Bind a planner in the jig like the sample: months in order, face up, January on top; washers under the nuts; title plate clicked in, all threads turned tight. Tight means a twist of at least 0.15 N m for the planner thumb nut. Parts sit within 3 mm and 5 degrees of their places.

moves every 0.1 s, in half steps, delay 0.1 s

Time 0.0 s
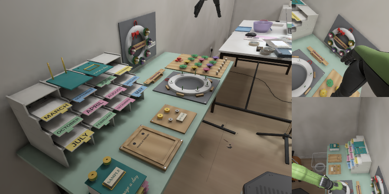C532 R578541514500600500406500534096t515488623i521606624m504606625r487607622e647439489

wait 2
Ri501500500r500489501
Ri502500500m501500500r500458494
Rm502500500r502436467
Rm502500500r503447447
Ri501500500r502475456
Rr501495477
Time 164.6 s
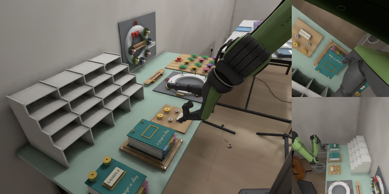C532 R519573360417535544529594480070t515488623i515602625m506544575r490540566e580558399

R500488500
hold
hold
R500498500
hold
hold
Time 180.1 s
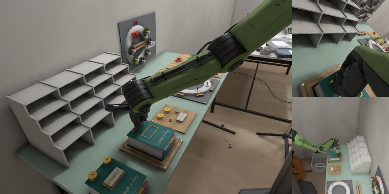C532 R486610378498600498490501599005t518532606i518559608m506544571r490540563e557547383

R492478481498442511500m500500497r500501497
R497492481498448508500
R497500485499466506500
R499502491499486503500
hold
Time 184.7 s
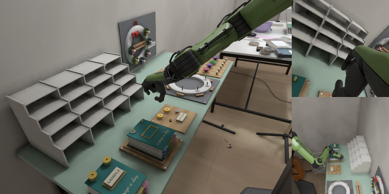C532 R501598405486598510431483570016t517525606i517569607m506544574r490540566e582538429

hold
hold
hold
hold
R512510507505476497500
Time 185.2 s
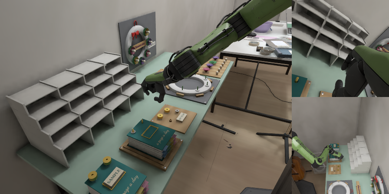C532 R501598405486598510430483570016t517525606i517569607m506544574r490540566e582538429

R526522517510450493500
R538528525512434489500
R544534526510428486500
R550540524508426483500
R555544526504426478500
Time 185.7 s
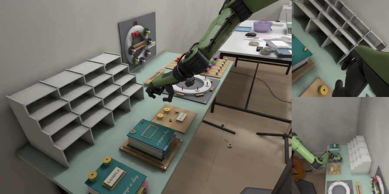C532 R511606411490599513402488516016t517525606i517569607m506544574r490540566e585520444

R565550529497430473500
R572554536488436474500
R563554533484456484500
R547550524485476496500
R527532508490490499500
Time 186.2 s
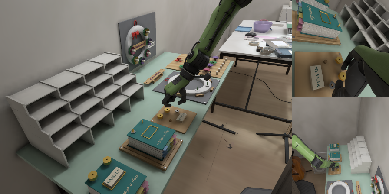C532 R528622420501600501406501467016t517525606i517569607m506544574r490540566e590515448

R509510499496498501500
hold
hold
R498510501499502503500
R499520503501504504500
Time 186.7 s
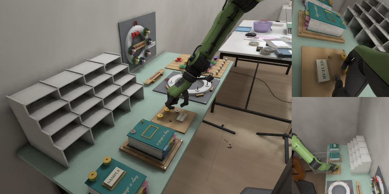C532 R528624419500600500405500468016t517525606i517569607m506544574r490540566e592518447

R501520502501504504500
R500518500501504504500
hold
hold
R500500500
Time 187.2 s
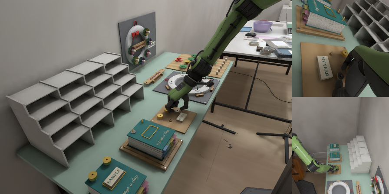C532 R528627420497600500405498470016t517525606i517569607m506544574r490540566e596523446

R500500500
Rt500504500i500496500
Rt501505500i501495500
hold
Ri500495500
Ri500495500
Rt500501500i500495500
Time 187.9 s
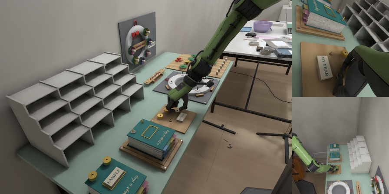C532 R528627420497600500405497470008t518530606i518562608m506544574r490540566e596523446

Rt500503500i501495500
Rt500504500i501495500
Rt500502500i500499500
Rt500502498i500498498m500500499
Rt500504497i501495496m500500497r500500497
